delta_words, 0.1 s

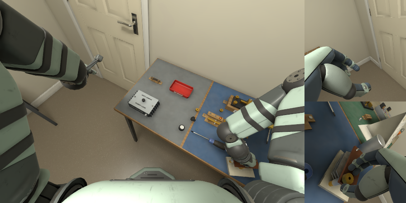R 389 660 102, 0 100 1, 97 0 -24, 27, tips 12 20 104, 20 59 105, 6 59 105, -8 34 55. L -263 416 418, 19 83 53, 81 18 -56, 18, tips 13 -18 105, 13 -61 106, 6 -37 62, -9 -34 55. Base. Head 0 58. Camera 745, 0 85 53, 100 0 0

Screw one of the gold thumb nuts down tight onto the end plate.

R down 3 tipaway 0 close 11t501506499i499497499m500498500r500500499 L right 0 open 1t500500500i500499500m500500500r500500500 E499499
